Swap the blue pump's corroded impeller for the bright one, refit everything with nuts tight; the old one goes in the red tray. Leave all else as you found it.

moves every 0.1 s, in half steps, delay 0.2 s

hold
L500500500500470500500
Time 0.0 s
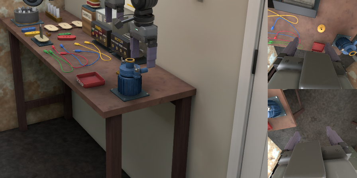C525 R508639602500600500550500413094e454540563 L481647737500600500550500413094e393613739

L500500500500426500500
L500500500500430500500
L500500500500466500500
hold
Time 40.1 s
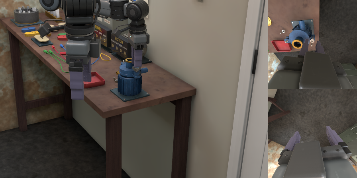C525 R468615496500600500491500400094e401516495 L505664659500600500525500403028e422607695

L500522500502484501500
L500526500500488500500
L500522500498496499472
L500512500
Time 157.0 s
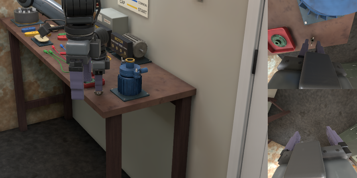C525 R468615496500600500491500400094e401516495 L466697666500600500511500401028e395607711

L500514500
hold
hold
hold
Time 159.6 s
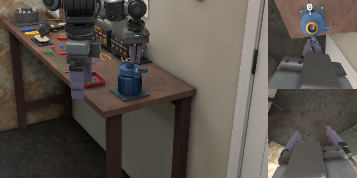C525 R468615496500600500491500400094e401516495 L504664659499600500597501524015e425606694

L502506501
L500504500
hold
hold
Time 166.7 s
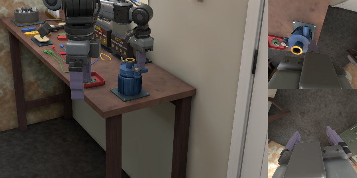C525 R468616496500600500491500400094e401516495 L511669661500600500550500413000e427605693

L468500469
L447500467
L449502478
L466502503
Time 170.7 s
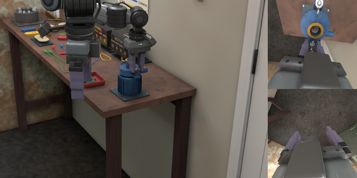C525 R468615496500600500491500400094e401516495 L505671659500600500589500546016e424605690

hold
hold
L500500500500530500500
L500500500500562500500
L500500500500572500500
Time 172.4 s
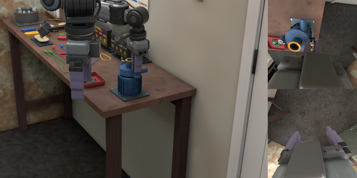C525 R468615496500600500491500400094e401516495 L505671659500600500534500406015e422606695

L500500500500570500500
L500500500500570500500
L500500500500570500500
L500500500500572500500
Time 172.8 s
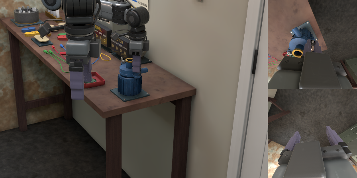C525 R468615496500600500491500400094e401516495 L505671659500600500480500402015e423606696

L500500500500574500500
L500500500500572500500
L500500500499568502500e522496504
L500500500500554500500
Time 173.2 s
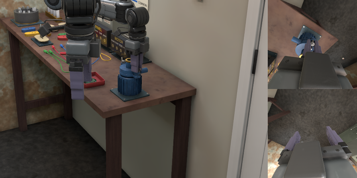C525 R468615496500600500491500400094e401516495 L505671659500600501432500427015e426606697

L500500500500536500500
L500500500500488500500
hold
hold
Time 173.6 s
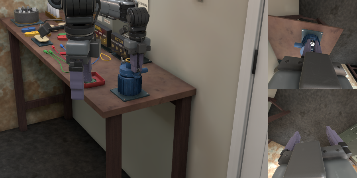C525 R468615496500600500491500400094e401516495 L505671659500600500415500447015e429605697

hold
hold
L500500500500520500500
L500500500499542502500
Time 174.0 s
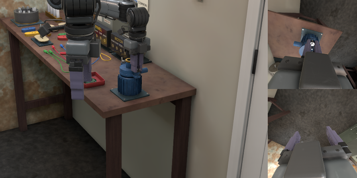C525 R468615496500600500491500400094e401516495 L505671659500600500417500444015e428605697

L500500500499554502500
L500500500500554500500
L500500500500486500500
hold
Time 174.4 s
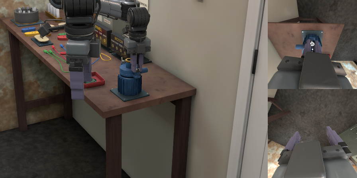C525 R468615496500600500491500400094e401516495 L505671659499600500404499470015e430605697

hold
hold
hold
L500500500500496500514
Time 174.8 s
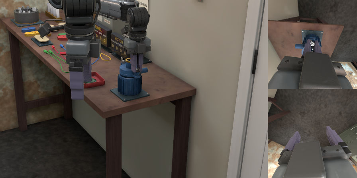C525 R468615496500600500491500400094e401516495 L505671659500600500408500461014e430605697

hold
hold
hold
hold
hold
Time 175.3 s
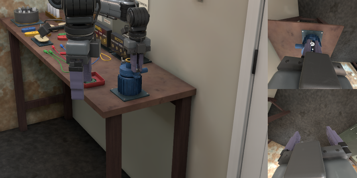C525 R468615496500600500491500400094e401516495 L505671659500600500408500460021e430605698

L500492500
L500464500500496500500
L498444503500478500500
L491454513500438500500
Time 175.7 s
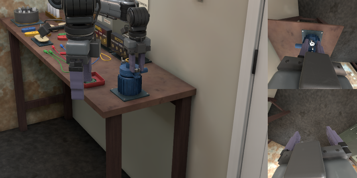C525 R468615496500600500491500400094e401516495 L505670659500600500408500460028e429605697

L485472524502404501500
L483488527502390501500
L486496527500386500500
L484500528500386500500
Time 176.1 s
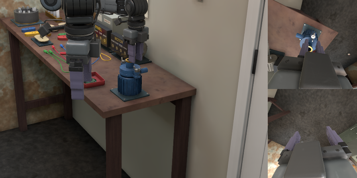C525 R468615496500600500491500400094e401516495 L503660662500600500434500425028e422606692

L484500528501386498500
L484498525501386498500
L484498525500386500500
L484500525500386500500
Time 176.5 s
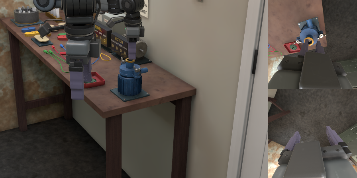C525 R468615496500600500491500400094e401516495 L500660668500600500517500401028e414608696

L486500527502386501500
L484502528502388501500
L486502527500388500500
L483506527500386500500
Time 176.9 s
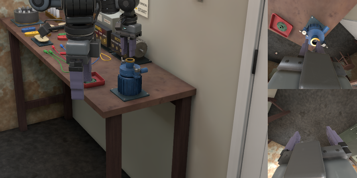C525 R468615496500600500491500400094e401516495 L496659674500600500587500451028e410608701

L485514524500392500500
L488524521501414498500
L492526514503440500500
L495516506502470501500
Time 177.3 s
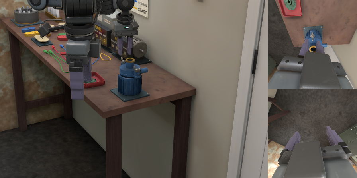C525 R468615496500600500491500400094e401516495 L493661680500600499594501534028e407608705

hold
L500500500
hold
L500504500500506500500
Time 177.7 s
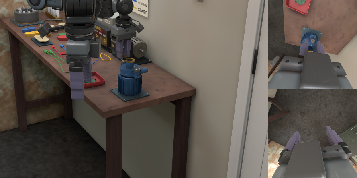C525 R468615496500600500491500400094e401516495 L491665682500600500581500559028e407608706

L502514501500518500500
L502524501498524499500
L501526498
L500522500500504500472
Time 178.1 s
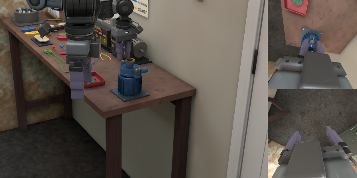C525 R468615496500600500491500400094e401516495 L492667682500600500586500551028e406608705

hold
L500502500
hold
hold
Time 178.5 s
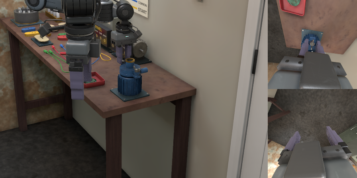C525 R468615496500600500491500400094e401516495 L492670682500600500588500548016e405609702

hold
L500500500500512500500
L500500500500552500500
L500500500500586500500
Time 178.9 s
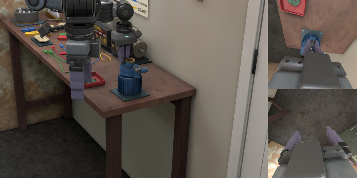C525 R468615496500600500491500400094e401516495 L492670682500600500588500547015e405609702

L500500500500598500500
L500500500500600500500
L500500500500600500500
L500500500500602500500
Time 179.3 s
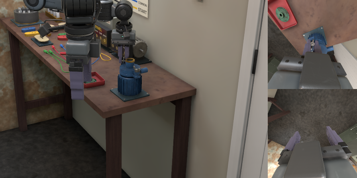C525 R468615496500600500491500400094e401516495 L492670682500600500597500475015e404609702

L500500500500600500500
L502500501500588500500
L502500501500550500500
hold
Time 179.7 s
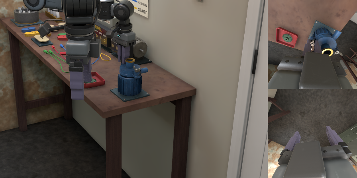C525 R468615496500600500491500400094e401516495 L492671682500600500555500416015e404609702

hold
L500500500500522500500
L500500500500544500500
L500500500500550500500
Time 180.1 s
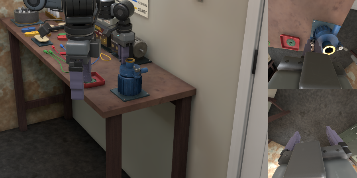C525 R468615496500600500491500400094e401516495 L492671682500600500543500410015e404609702

L502500501500552500500
L503500500500552500500
L501500498500552500500
L501500498500552500500
